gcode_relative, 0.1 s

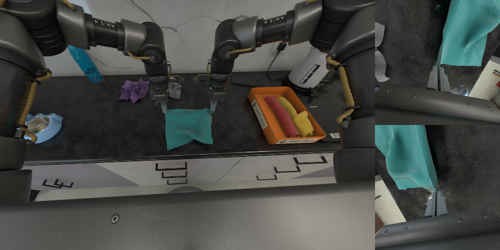R 514 -145 73, -12 1 -99, 99 0 -12, 2. L 514 82 72, -12 0 -99, -99 0 12, 3. Base. Head -3 56. Camera 121 -4 521, 56 -3 -83, -5 -100 0

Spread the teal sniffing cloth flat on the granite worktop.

T1 G91 G1 X7.3 Y-0.7 Z-7.4 A0.1 B-0.4 C0.0 S0.0
T2 G91 G1 X8.0 Y0.0 Z-7.5 A-0.3 B-0.6 C-0.1 S5.6
